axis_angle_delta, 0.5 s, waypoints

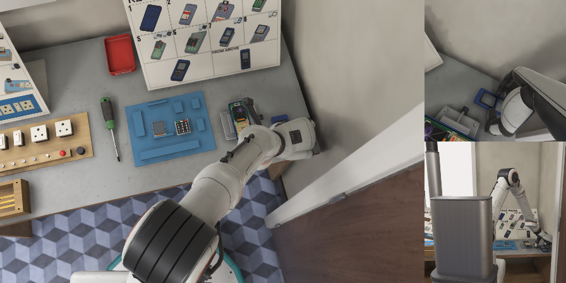R 570 -378 4, 23 5 -97, 23 -97 1, 27, tips 23 32 155, 23 98 157, 10 64 89, -15 61 80, -32 59 72. Camera 230 -174 1054, 29 1 -96, 0 -100 -1

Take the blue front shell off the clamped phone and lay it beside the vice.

position: 0.0 0.0 0.2; rotation: -0.66 0.75 -0.08 0.1; gripper: 3.1; thumb: -0.1 -0.2 0.4; index: -0.1 0.5 0.2; middle: 0.0 -0.1 0.7; ring: 0.0 0.0 0.4; little: 0.0 0.0 0.4
